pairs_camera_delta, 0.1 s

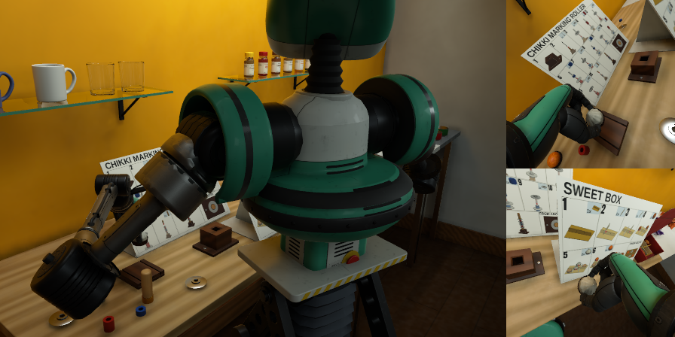R 78 81 1305, -17 97 16, -10 -18 98, 22, tips 15 21 124, 15 71 125, 6 45 63, -10 42 56, -22 42 51. L -302 173 1124, 10 91 40, 21 37 -90, 20, tips 15 -22 124, 15 -68 125, 7 -45 63, -10 -43 56, -22 -42 51. Base. Camera 660, 3 -95 -32

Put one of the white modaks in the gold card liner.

R: position x=+0 y=+0 z=+0 grip=-15 thumb thumb_x=+1 thumb_y=+15 thumb_z=-3 index index_x=+2 index_y=-14 index_z=-3 middle middle_x=+0 middle_y=-1 middle_z=+0 ring ring_x=+0 ring_y=+0 ring_z=+0 little little_x=+0 little_y=+0 little_z=+0 | L: position x=+51 y=+2 z=-7 rotation rx=-0.3 ry=+9.3 rz=+3.0 grip=-15 thumb thumb_x=+1 thumb_y=-15 thumb_z=-3 index index_x=+2 index_y=+14 index_z=-4 middle middle_x=+0 middle_y=+0 middle_z=+0 ring ring_x=+0 ring_y=+0 ring_z=+1 little little_x=+0 little_y=+0 little_z=+0 | base forward=+0 left=+0 turn_left=+0.0
